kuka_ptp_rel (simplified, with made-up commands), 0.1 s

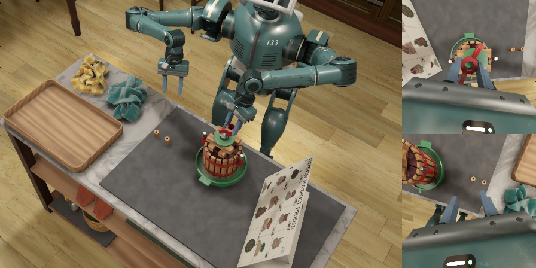R joints 94 59 -69 122 -89 95 43, 425 -213 275, 32 12 -94, 33 -94 0, 47. L joints 128 26 -112 95 -70 68 39, 508 67 301, 32 -14 -94, -43 -90 -1, 33. Torso joints 371. Base. Camera 1473 369 1594, -55 -24 -80, -44 90 4

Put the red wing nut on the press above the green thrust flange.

L: PTP_REL {A1 -0.03, A2 -0.82, A3 0.19, A4 0.17, A5 -0.08, A6 -0.19, A7 1.02}
L: GRIP(0.1)
